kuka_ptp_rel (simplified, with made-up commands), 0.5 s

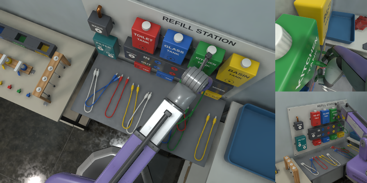R joints 26 106 110 -5 -82 93, 663 -287 1131, 57 31 -76, -20 -85 -50, 8, tips 15 27 104, 18 67 104, 7 33 77, -8 29 69, -17 30 62. Torso joints 667. Base. Camera 308 -129 2017, 25 6 -97, 23 -97 -1

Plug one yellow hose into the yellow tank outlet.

PTP_REL {A1 1.28, A2 2.77, A3 -2.6, A4 0.57, A5 -2.67, A6 -1.45}
GRIP(6.5)
SET_thumb({thumb_x 0.6, thumb_y 1.8, thumb_z -0.4})
SET_index({index_x 0.6, index_y -1.4, index_z -0.5})
SET_middle({middle_x 0.5, middle_y 0.4, middle_z 2.2})
SET_ring({ring_x 0.2, ring_y 0.8, ring_z 3.1})
SET_little({little_x -0.5, little_y 1.4, little_z 5.3})
